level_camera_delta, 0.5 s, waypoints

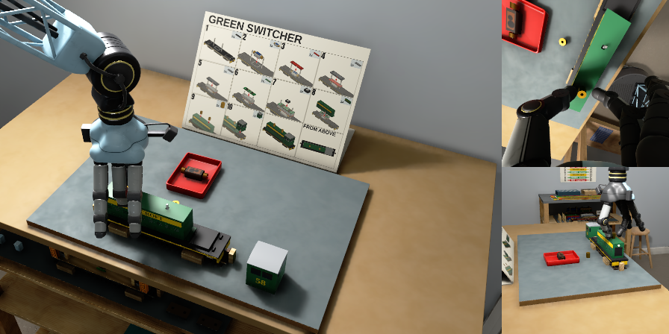R -206 730 749, 1 100 0, 1 0 -100, 26, tips 0 -27 176, 30 106 170, 0 22 178, -30 113 167. Camera 857, 3 66 75, 100 -5 0

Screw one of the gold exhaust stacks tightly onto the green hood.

R500500502499386501499t500501500i500518487m500501500r500511491
